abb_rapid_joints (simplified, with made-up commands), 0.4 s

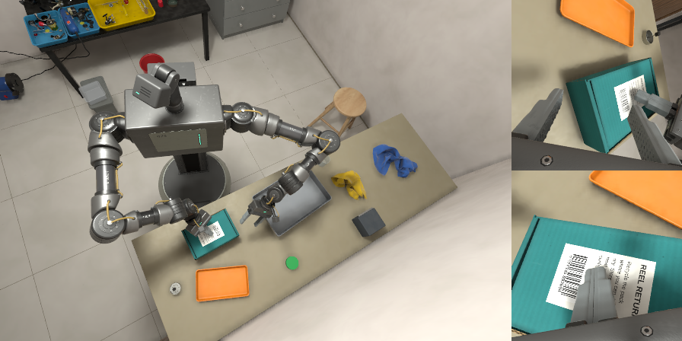R joints 94 4 -116 113 -42 -41 -37, 486 73 100, 46 45 -76, 70 -72 0, 0. L joints 87 71 -98 130 -37 -9 -43, 475 257 170, 42 -56 -71, -21 -82 53, 75. Torso joints 735. Base. Camera 630 86 1367, -31 19 -93, 17 97 14
T_ROB_R: MoveAbsJ [93.6,3.6,-115.7,113.0,-41.9,-40.9,-36.9], v10, fine, tool0;
T_ROB_R: g_MoveTo 0.0;
T_ROB_L: MoveAbsJ [87.0,70.7,-98.0,130.0,-37.2,-9.3,-42.6], v10, fine, tool0;
T_ROB_L: g_MoveTo 74.5;
Set_torso [734.8];
Set_base [0.0,0.0,0.0];

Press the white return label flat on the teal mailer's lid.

T_ROB_R: MoveAbsJ [92.4,3.3,-116.0,111.9,-41.1,-41.3,-38.1], v20, fine, tool0;
T_ROB_R: g_MoveTo 4.4;
T_ROB_L: MoveAbsJ [92.5,72.4,-99.7,131.7,-43.4,-20.8,-60.8], v150, fine, tool0;
T_ROB_L: g_MoveTo 102.4;
